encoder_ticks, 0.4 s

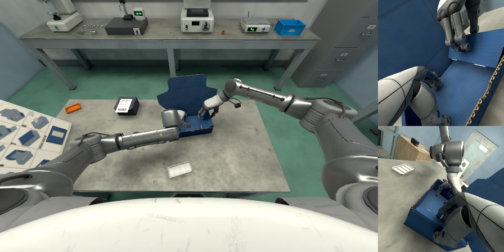R joints 54 46 -63 93 102 -56 -56, 598 -113 70, -1 8 -100, -15 99 8, 31, tips 15 27 134, 26 74 136, 7 74 135, -11 44 71. L joints 37 32 -70 107 10 -72 70, 575 45 17, 0 0 -100, -98 22 0, 67, tips 12 -9 133, 26 -93 135, 6 -91 134, -11 -44 70. Torso joints 789. Base. Head 0 56. Camera 122 -1 676, 56 0 -83, 0 -100 0
2657,2573,1332,3110,3211,1406,1415,31,15,27,134,26,74,136,7,74,135,-11,44,71,2471,2408,1257,3263,2165,1223,2848,67,12,-9,133,26,-93,135,6,-91,134,-11,-44,70,789,0,0,2048,2048,2685

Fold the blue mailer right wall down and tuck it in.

2738,2539,1217,3152,3024,1356,1619,30,15,27,134,26,74,136,7,74,135,-11,44,70,2459,2405,1249,3243,2150,1242,2852,69,12,-8,134,26,-93,135,6,-94,135,-11,-44,70,788,0,0,2048,2048,2685
